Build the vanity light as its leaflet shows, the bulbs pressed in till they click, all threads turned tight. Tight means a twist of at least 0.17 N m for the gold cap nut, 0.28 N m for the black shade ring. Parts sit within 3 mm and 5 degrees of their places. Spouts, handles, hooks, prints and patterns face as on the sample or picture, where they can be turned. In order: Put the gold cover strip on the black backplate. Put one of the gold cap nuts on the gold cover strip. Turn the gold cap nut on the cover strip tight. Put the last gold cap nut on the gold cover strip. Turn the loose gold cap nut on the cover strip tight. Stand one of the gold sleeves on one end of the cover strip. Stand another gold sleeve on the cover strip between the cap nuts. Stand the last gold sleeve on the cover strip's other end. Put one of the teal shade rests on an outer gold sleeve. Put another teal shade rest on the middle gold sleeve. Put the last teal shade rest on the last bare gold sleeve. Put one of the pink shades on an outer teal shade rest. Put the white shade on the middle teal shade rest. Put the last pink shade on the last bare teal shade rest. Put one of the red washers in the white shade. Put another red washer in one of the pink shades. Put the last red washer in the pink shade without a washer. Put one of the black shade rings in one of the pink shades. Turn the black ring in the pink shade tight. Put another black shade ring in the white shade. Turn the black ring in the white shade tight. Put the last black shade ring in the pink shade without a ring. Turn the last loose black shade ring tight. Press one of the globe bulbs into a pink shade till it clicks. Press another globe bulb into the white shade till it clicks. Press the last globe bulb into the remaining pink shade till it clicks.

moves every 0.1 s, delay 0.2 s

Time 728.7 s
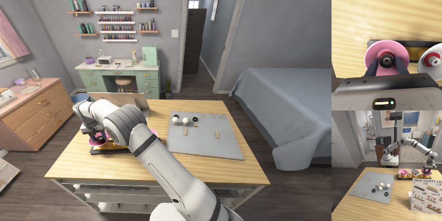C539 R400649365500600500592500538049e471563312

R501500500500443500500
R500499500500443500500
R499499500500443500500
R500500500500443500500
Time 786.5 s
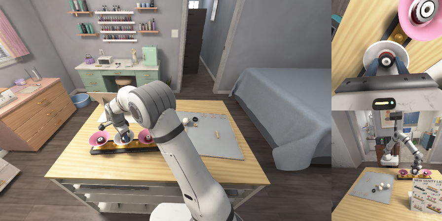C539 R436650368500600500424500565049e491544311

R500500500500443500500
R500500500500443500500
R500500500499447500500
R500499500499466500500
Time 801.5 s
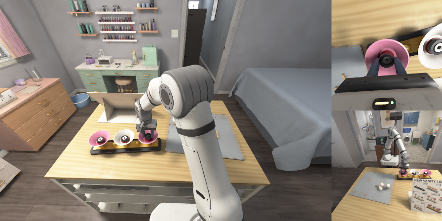C539 R472649371500600500405500531040e510534309

R498503500500558500500
R498502500501558500500
R498502500501558500500
R498502501501558500500
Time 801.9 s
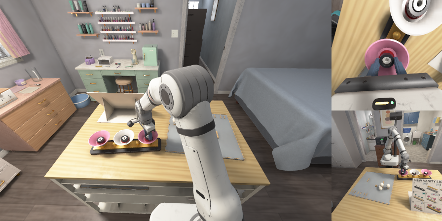C539 R472649371500600500450500586040e510534309

R498502501501558500500
R498502501501557500500
R498502501501557500500
R498502502501558500500
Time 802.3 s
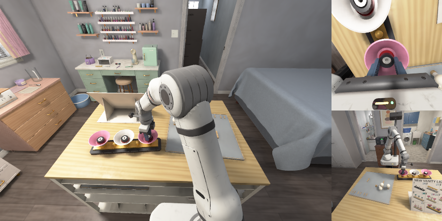C539 R472649371501600500540500591040e510534309

R498502502501558500500
R498502502502558500500
R499502502502558500500
R499502502501558500500
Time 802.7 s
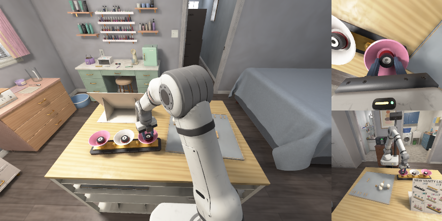C539 R472649370500600499591500541040e510534309

R499502502501558500500
R499502502501558500500
R500502502501558500500
R500502502501558499500
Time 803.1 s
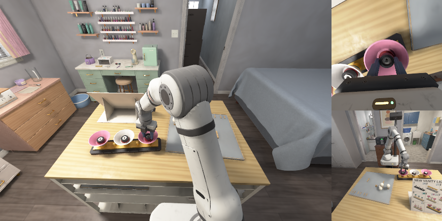C539 R472649370500600500592500460040e510534309

R500502502501557499500
R500502502501557500500
R500502502500558500500
R500502501500558500500
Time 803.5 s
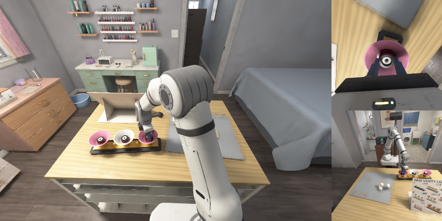C539 R471649371500600500532500405040e510534309

R500502501501558500500
R500502501501554499500
R500502501500535499500
hold
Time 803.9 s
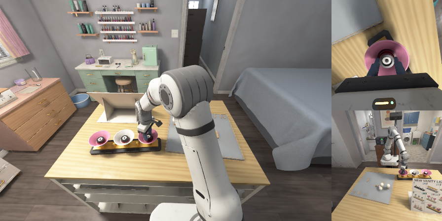C539 R471650371500600500443500418040e510534309

hold
hold
R500502500501500500510
R500502500501500500509
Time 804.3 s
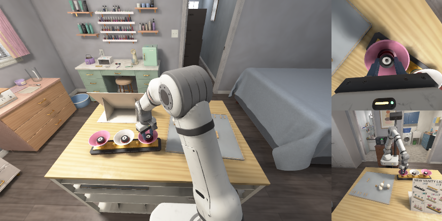C539 R471650371500600500427500431040e510534309

hold
hold
R500499500500488500500
R500499500499466500500
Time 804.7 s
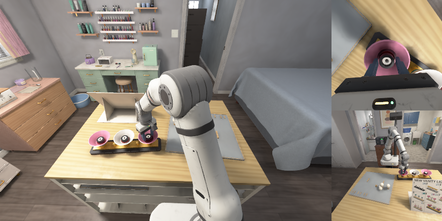C539 R472650371500600500427500431049e510534309

R500499500499449500500
R500500500500444500500
R500500500500443500500
R500500500500443500500
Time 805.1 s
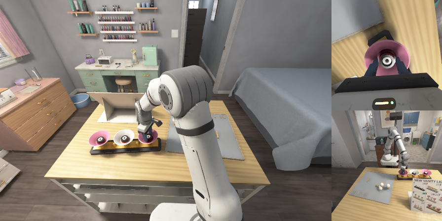C539 R472650371500600500472500404049e510534309

R500500500500443500500
R500499500499443500500
R500499500499442500500
R500500500499442500500
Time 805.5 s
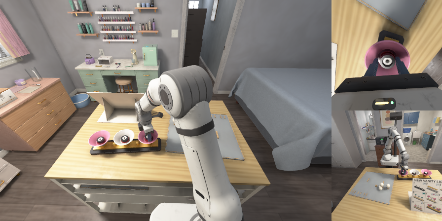C539 R471650371500600501552500415049e510534309

R500500500500443500500
R500500500500443500500
R500500500500443500500
R500500500499443500500
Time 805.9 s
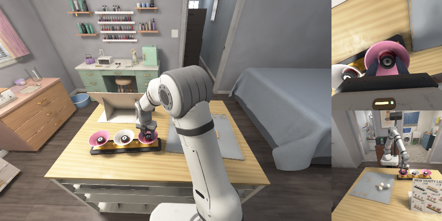C539 R471650371500600500598500482049e510534309

R500499500499443500500
R501499500500443500500
R501500499500443500500
R500500499500443500500
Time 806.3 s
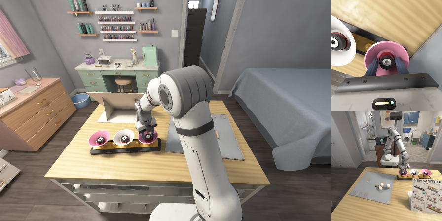C539 R471650371500600500579500561049e510534309

R499500500499443500500
R500500500499443500500
R500500500500443500500
R500499500500442500500
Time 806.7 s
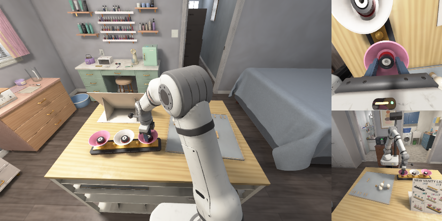C539 R471650371500600500508500600049e510534309

R500499500500442500500
R500500500500443500500
R500500500500443500500
R500500500499443500500
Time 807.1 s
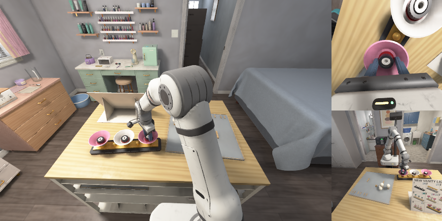C539 R471650371500600500431500572049e510534309

R500500500499443500500
R500500500500443500500
R500499500500455500500
R500499500500477500500
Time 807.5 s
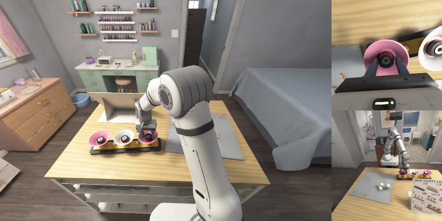C539 R471650371500600500400500497049e510534309

hold
hold
R501500499500501500487
hold
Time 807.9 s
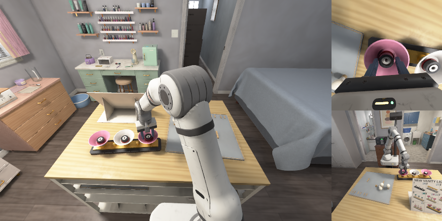C539 R471650371500600500406501467049e510534309

R500500500
hold
hold
hold
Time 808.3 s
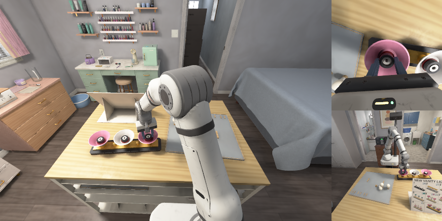C539 R472650371500600500405501468041e510534309

R499499500500500501494
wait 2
R499500500500523500500
R499500500500546500500
R499500500500557500500
R499500500501558500500
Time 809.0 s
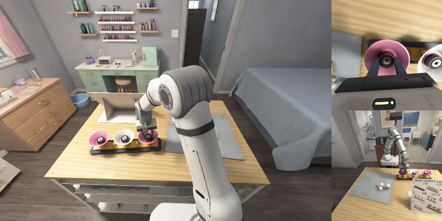C539 R472650371500600500401500489041e509534309

R499500500501558500500
R498500500501558500500
R498500500500558500500
R498500500500558500500
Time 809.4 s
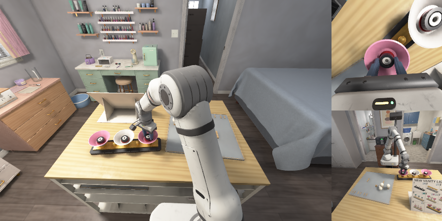C539 R472650371500600500425500566041e510534309

R498500501501558500500
R498500501501558500500
R497500501501558501500
R497500501501558501500
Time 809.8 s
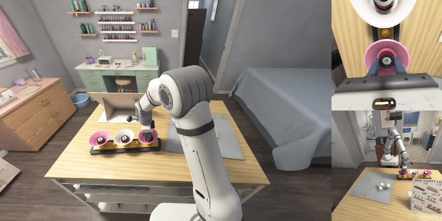C539 R472650371501600500509500600041e509534309

R498500502501558501500
R498500502501558500500
R499500501501558500500
R499500501501558500500
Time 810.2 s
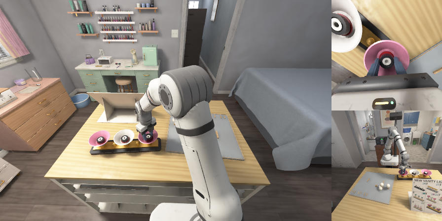C539 R472650371500600500580500560040e509534309

R499500501501558500500
R499500501501558500500
R499500501501558499500
R499500501501558499500
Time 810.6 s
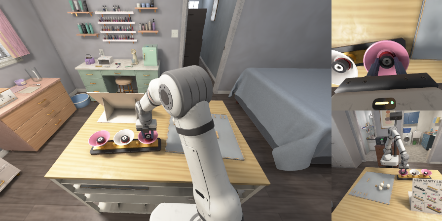C539 R472650371500600499600500491040e510534309

R499500501501558499500
R499500501501558499500
R499500501501558499500
R499500501501558500500
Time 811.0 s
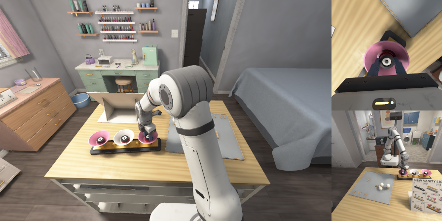C539 R472650371500600500560500420040e510534309

R499500501501558500500
R499500501501558500500
R499500501501558500500
R499500501501554500500
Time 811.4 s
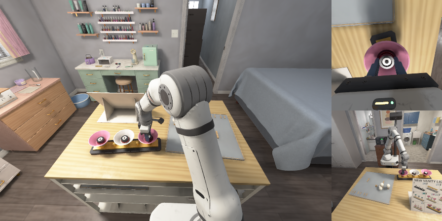C539 R472650371500600500480500402040e510534309

R499500502501535500500
hold
R499499502501503500500
hold
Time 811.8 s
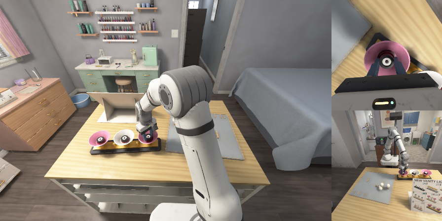C539 R472650371500600500427500431040e510534309

hold
R499499502501500500510
R499499502501500500509
hold
R499500500
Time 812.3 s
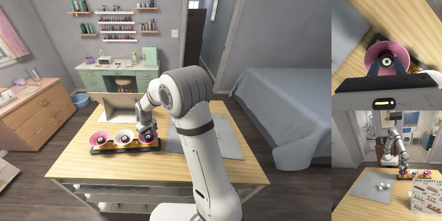C539 R472650371500600500427500432040e510534309

R500500499500496500500
R500500500500477500500
R500500500500456500500
R500500500500445500500
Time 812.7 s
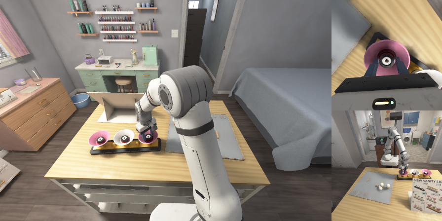C539 R471650371500600500428500430049e510534309

R500499500500443500500
R501499500499443500500
R500500500499443500500
R500500500500443500500
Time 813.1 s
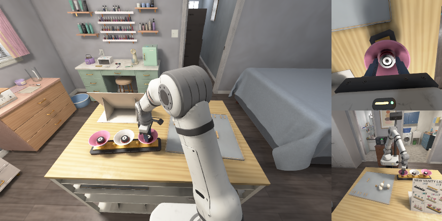C539 R471650371500600501492501400049e510534309

R500500500500443500500
R500499499500443500500
R500500500499443500500
R500500500499443500500
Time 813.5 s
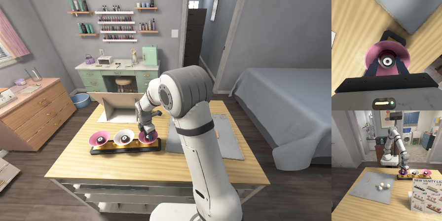C539 R472650371500600500569500427049e510534309

R500500500500443500500
R500499500500442500500
R500499500500442500500
R500500500499443500500
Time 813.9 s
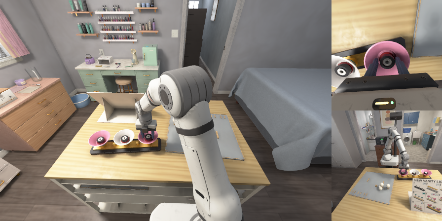C539 R471650371500600500599500513049e510534309

R500500500499443500500
R500500500500443500500
R500500500500443500500
R500499499500443500500
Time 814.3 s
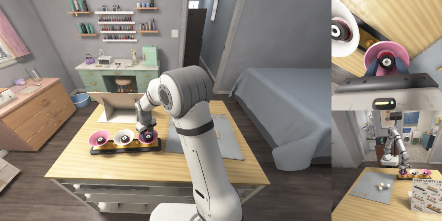C539 R471650371500600500565500576049e510534309

R500499500500443500500
R500499500500443500500
R500500500500443500500
R500500500499443500500
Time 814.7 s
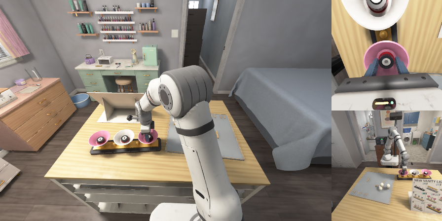C539 R471650371500600500477500597049e510534309

R501500500499443500500
R501500500500442500500
R500500500500442500500
R499499499500443500500
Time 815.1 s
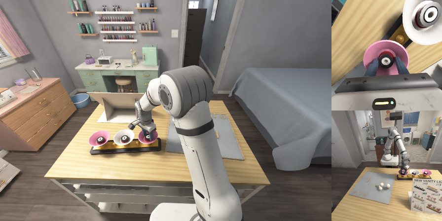C539 R472650371500600500418500557049e510534309

R500500500500447500500
R500500500500466500500
hold
R500499500500498500500
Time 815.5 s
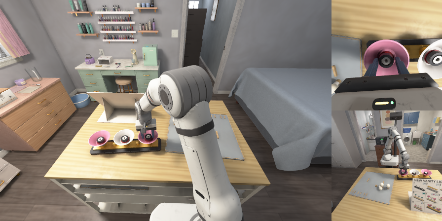C539 R471650371500600501402500479049e510534309

R501499500500500500487
hold
hold
hold
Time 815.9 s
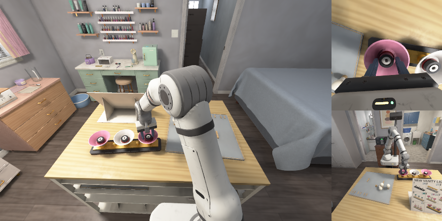C539 R472650371500600501405501468049e510534309

hold
R499500500500500500494
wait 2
R499500500500523501500
R499500500500547501500
R499500500500557500500
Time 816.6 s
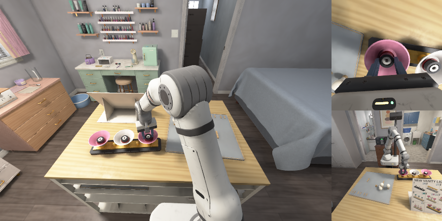C539 R472650371501600500405501468041e509534309

R499500500500558500500
R499500500501558500500
R498500500501558500500
R498500500501558500500
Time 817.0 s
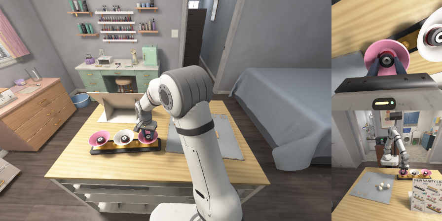C539 R472650371500600500408500540041e509534309

R498501500500558501500
R497501500501558501500
R497501501501558500500
R497500501501558500500
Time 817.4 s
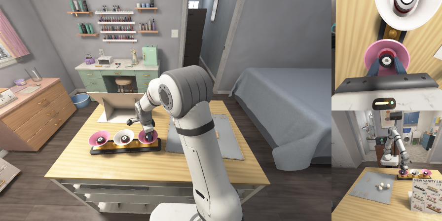C539 R472650371500600500478500598041e510534309

R498500501501558501500
R499500502501558501500
R499500501501558501500
R499500501501558500500
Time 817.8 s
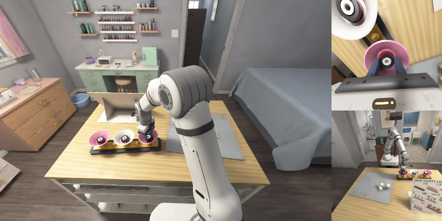C539 R472650371500600500558500581040e510534309

R499500501501558500500
R499500501501558500500
R499500501501558500500
R499500501501558500500
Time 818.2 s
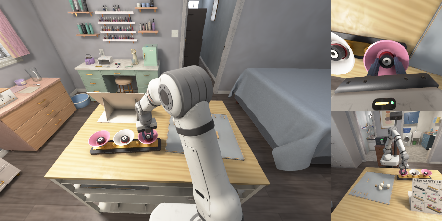C539 R472650371500600500599500511040e510534309

R499500501501557499500
R499500501501557499500
R499500501501558500500
R499500501500558500500
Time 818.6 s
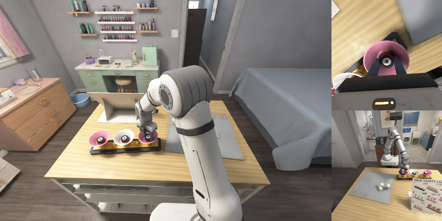C539 R472650371500600500581500442040e510534309

R499500501500558500500
R499500501501558500500
R499500501501558500500
R499500501501558500500
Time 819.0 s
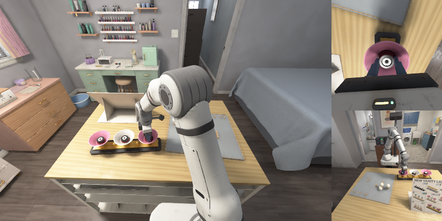C539 R472651371500600500511500401040e510534309

R499500501501554500500
R499500501501534500500
R499500501501513499500
hold
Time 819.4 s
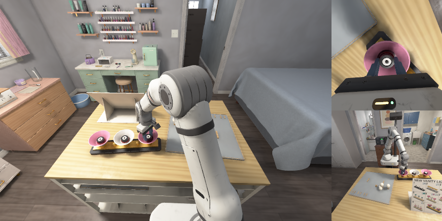C539 R472651371500600500435500424040e510534309

hold
R499500502501500500510
R499500502501500500509
hold
hold
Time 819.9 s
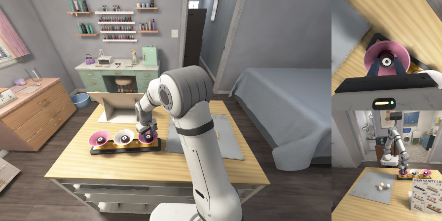C539 R472651371500600500427500432040e509534309

R500500499500496500500
R500500499500477500500
R500500500500456500500
R500499500500445500500
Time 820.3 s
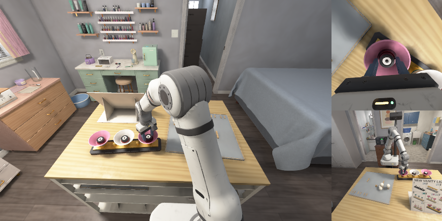C539 R472651371500600500428500430049e509534309

R500499500500443500500
R500500500499443500500
R500500500499443500500
R500500500500443500500
